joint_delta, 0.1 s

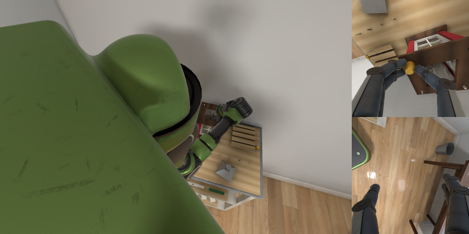R joints 21 -21 111 0 -105 0, 339 -317 110, 40 -15 -90, 85 -31 43, 126, tips 0 -75 146, 12 74 147, -12 74 147. L joints 20 10 96 -39 -99 -87, 503 445 216, 19 5 -98, -46 88 -4, 16, tips 0 17 145, 12 -16 146, -12 -16 146. Torso joints 842. Base. Head 68 55. Camera 60 68 998, 22 54 -82, 93 -38 0

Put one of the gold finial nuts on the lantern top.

Ri500500500m500500500 L501499494501506504485t500488496i500509497m500511496 B500500500
